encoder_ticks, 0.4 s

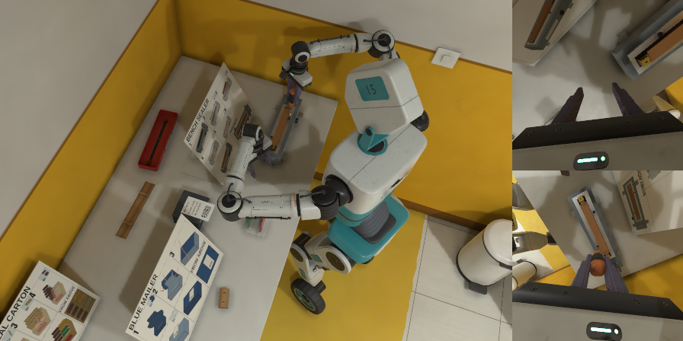R joints 115 22 -107 83 114 -87 154, 497 -97 227, 0 0 -100, 99 -12 0, 29. L joints 74 47 -77 109 -90 93 57, 395 176 77, -15 -11 -98, -7 -99 12, 70. Torso joints 329. Base. Camera -258 925 1788, 33 -37 -87, -69 -72 4
3360,2297,836,2995,3343,1060,3803,29,2885,2582,1167,3286,1025,3103,2692,70,329,0,0,2048

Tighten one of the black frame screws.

3342,2303,875,2993,3322,1032,3425,0,2886,2582,1167,3287,1026,3104,2693,70,329,0,0,2048
